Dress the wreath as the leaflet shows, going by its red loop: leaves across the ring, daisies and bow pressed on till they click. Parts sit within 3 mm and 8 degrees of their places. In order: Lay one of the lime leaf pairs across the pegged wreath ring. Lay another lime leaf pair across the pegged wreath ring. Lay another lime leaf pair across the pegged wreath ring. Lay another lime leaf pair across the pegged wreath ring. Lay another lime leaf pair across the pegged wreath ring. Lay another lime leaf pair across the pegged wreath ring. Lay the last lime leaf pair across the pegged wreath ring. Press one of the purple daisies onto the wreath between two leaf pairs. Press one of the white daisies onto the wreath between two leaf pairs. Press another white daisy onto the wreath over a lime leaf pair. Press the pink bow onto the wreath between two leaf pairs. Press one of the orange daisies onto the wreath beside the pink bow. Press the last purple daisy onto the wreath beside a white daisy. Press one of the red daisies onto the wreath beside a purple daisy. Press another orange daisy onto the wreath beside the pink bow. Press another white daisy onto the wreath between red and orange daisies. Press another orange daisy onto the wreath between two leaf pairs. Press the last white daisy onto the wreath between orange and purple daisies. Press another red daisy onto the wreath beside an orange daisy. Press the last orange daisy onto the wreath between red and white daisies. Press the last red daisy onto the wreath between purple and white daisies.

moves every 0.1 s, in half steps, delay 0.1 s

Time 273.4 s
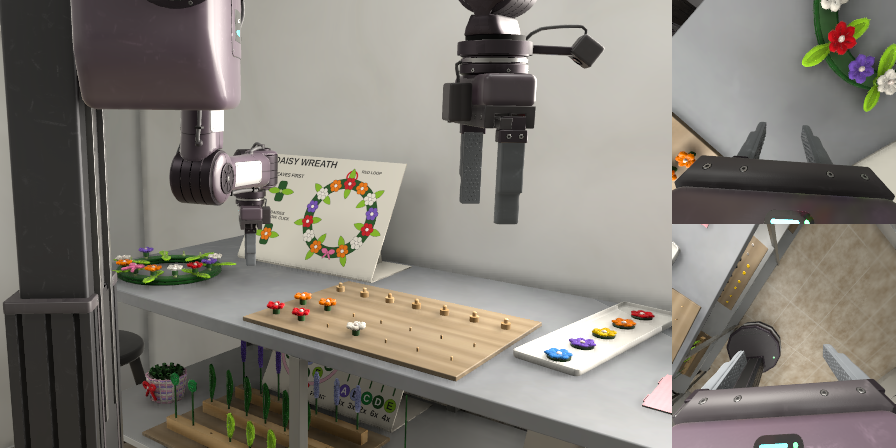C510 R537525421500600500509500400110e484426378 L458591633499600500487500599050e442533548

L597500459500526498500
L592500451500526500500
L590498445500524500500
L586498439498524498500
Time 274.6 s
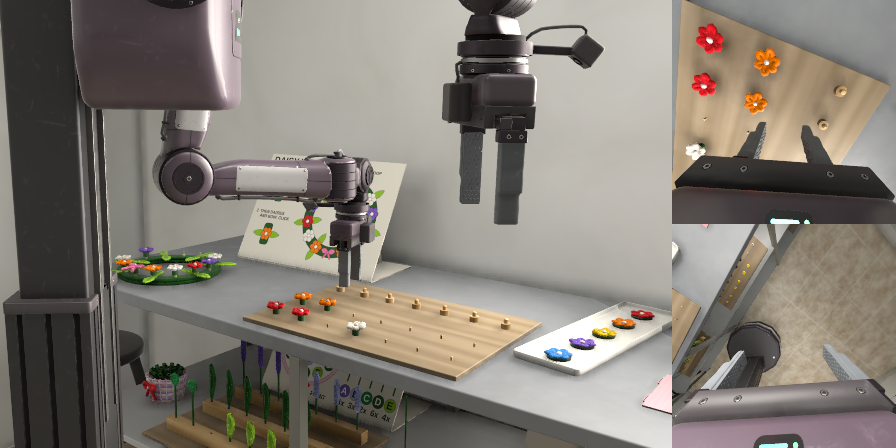C510 R537525421500600500509500400110e484426378 L511591588500600500543500590050e434532549

L545498409500524500500
L534498421498520498500e504500506
L524498437498516498500e504500500
L513500456498510500500
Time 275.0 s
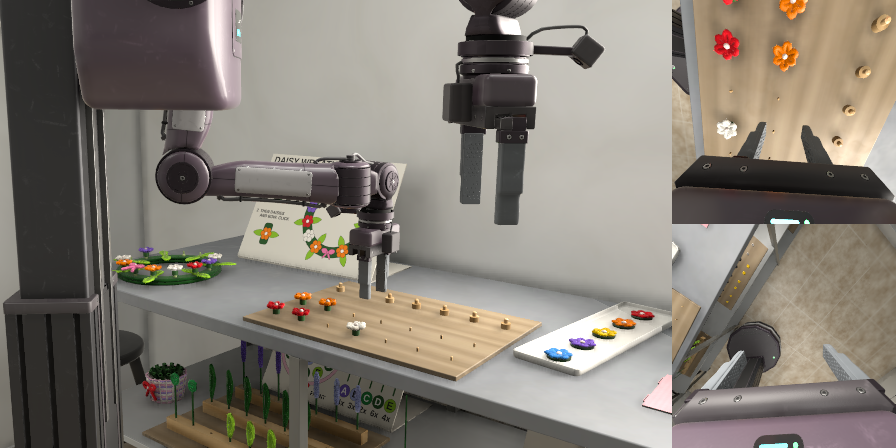C510 R537525421500600500509500400110e484426378 L520591569500600500558500582050e434532552

L509500476500506500500
L504500490
hold
hold
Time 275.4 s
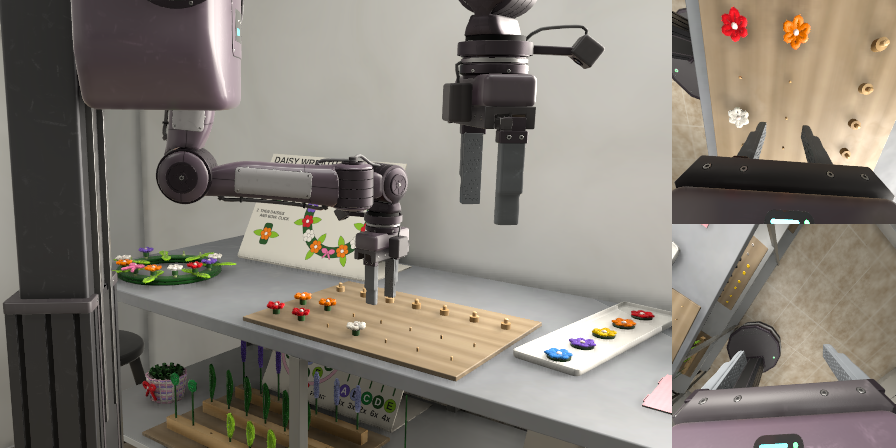C510 R537525421500600500509500400110e484426378 L522591564500600501561500579050e435532553

hold
hold
L498498502
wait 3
B497502500
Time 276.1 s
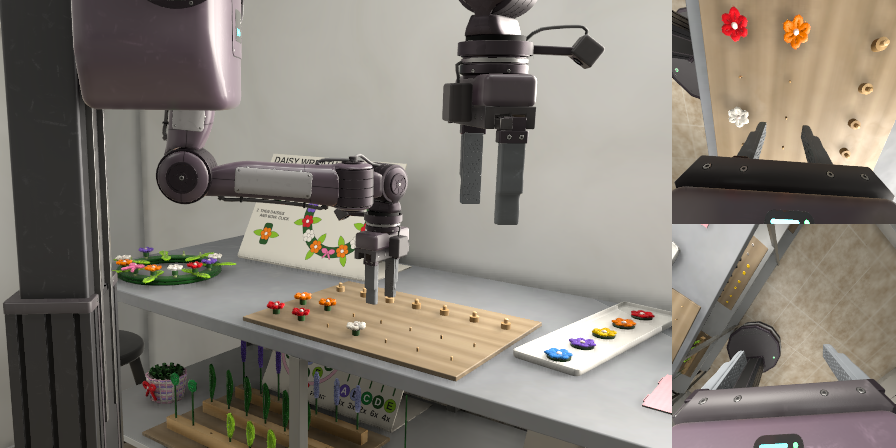C510 R537525421500600500509500400110e484426378 L521591564500600501561500579050e435532553

B490509500
B480520500
L492498506498500498500 B470529500
L490498510 B462536501
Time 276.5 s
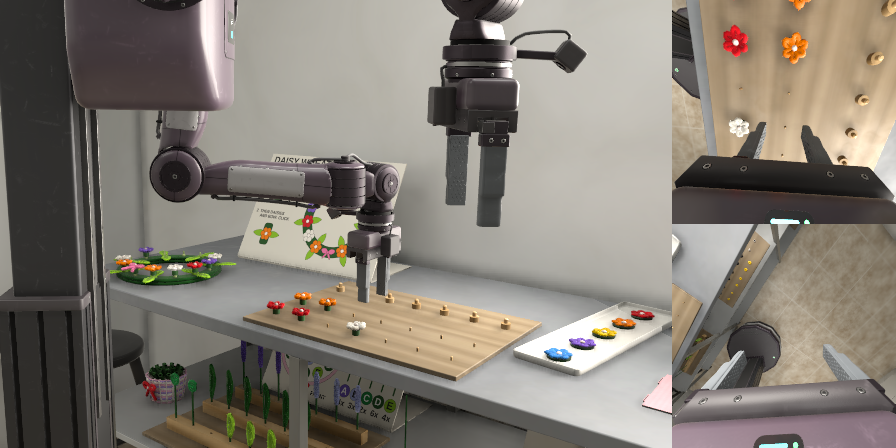C510 R530526427500600500509500400110e475426384 L514591571500600501561500579050e426532559

B458540501
B458541501
B460538500
B465533500
